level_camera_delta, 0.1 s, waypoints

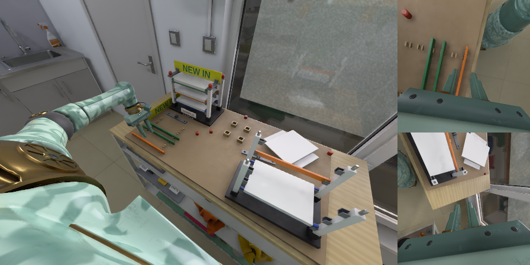R 457 206 105, 24 91 35, 50 -42 76, 16. L -253 515 514, 28 94 -19, -56 0 -83, 30. Base. Head 34 45. Camera 639, 0 71 71, 100 0 0

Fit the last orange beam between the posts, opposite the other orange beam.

R500501500500500500500 L489526508500500500500 B500500500
